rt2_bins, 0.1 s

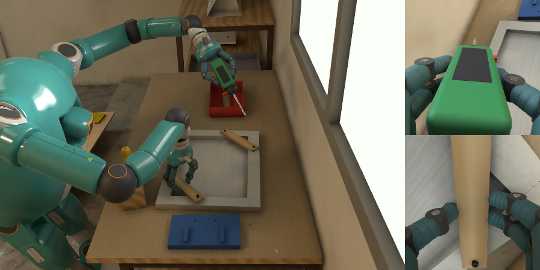R 467 -54 45, -1 1 -100, -73 -68 0, 27, tips 0 -22 145, 12 22 146, -12 21 146. L 605 189 295, 47 -67 -57, -88 -30 -38, 35, tips 0 27 144, 12 -26 146, -12 -26 146. Base. Camera 623 -1105 870, -7 85 -52, 100 5 -5

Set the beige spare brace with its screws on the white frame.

0 128 127 128 128 128 128 232 128 128 128 128 128 128 128 128 128 128 128 128 128 128 128 214 128 128 128 128 128 128 128 128 128 128 128 128
